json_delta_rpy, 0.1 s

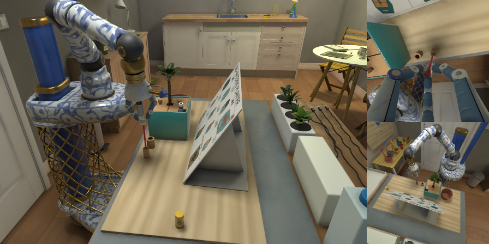R 384 -356 176, 0 18 -98, -70 -70 -13, 23, tips 0 -19 147, 17 10 147, -17 10 147. Base. Camera 623 -1108 583, -11 87 -48, 99 12 -2

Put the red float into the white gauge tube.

{"arm": {"grip": 0.14, "thumb": {"thumb_x": 0.0, "thumb_y": 3.8, "thumb_z": 0.5}, "index": {"index_x": -3.3, "index_y": -1.1, "index_z": -0.1}, "middle": {"middle_x": 2.2, "middle_y": -2.2, "middle_z": -0.1}}}
